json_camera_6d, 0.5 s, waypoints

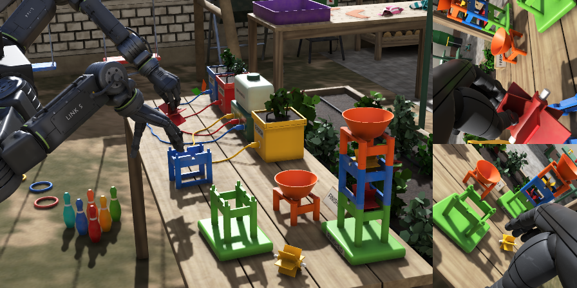R -132 12 1385, 3 94 35, 91 -17 37, 81, tips 13 -10 103, 18 89 104, 3 90 105, -11 90 102, -24 88 86. L -129 -113 1874, 30 77 57, -73 -20 65, 0, tips 14 -35 103, 20 -44 105, 5 -43 105, -8 -35 47, -18 -35 42. Base. Camera 795, -4 -94 -35
{"right": {"position": [-0.132, 0.012, 1.385], "rotation": [-0.410, -0.305, 0.859, 0.911, -0.171, 0.374], "gripper": 0.081, "thumb": [0.013, -0.010, 0.103], "index": [0.018, 0.089, 0.104], "middle": [0.003, 0.090, 0.105], "ring": [-0.011, 0.090, 0.102], "little": [-0.024, 0.088, 0.086]}, "left": {"position": [-0.129, -0.113, 1.874], "rotation": [-0.615, 0.610, -0.500, -0.731, -0.204, 0.651], "gripper": 0.000, "thumb": [0.014, -0.035, 0.103], "index": [0.020, -0.044, 0.105], "middle": [0.005, -0.043, 0.105], "ring": [-0.008, -0.035, 0.047], "little": [-0.018, -0.035, 0.042]}, "base": [0.000, 0.000, 0.000]}

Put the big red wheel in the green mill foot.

{"right": {"position": [-0.132, 0.014, 1.384], "rotation": [-0.410, -0.307, 0.859, 0.911, -0.172, 0.374], "gripper": 0.081, "thumb": [0.013, -0.010, 0.103], "index": [0.018, 0.089, 0.104], "middle": [0.003, 0.090, 0.105], "ring": [-0.011, 0.090, 0.102], "little": [-0.024, 0.088, 0.086]}, "left": {"position": [-0.128, -0.113, 1.872], "rotation": [-0.606, 0.616, -0.504, -0.734, -0.190, 0.652], "gripper": 0.001, "thumb": [0.020, -0.074, 0.074], "index": [0.013, -0.020, 0.091], "middle": [0.002, -0.021, 0.089], "ring": [-0.008, -0.035, 0.047], "little": [-0.018, -0.035, 0.042]}, "base": [0.027, -0.130, -0.151]}
